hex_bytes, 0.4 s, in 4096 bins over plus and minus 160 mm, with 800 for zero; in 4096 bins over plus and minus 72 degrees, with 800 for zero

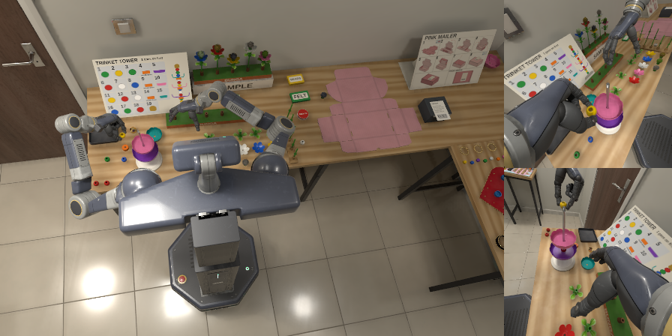R -170 1452 837, -13 93 -35, -94 0 34, 96, tips 15 -16 121, 21 110 122, 4 110 123, -12 111 119, -28 108 100. L -415 1417 759, 39 91 -17, -39 0 -92, 10, tips 15 -28 124, 16 -61 126, 6 -44 68, -10 -41 60, -22 -41 54. Base. Camera 1685, 8 91 40, 100 -8 0

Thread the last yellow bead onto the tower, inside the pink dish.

800800800800800800000800800800800800800800800800800800800800800800A1569C6B78267F87BCFFF800800800800800800800800800800800800800800800800800800
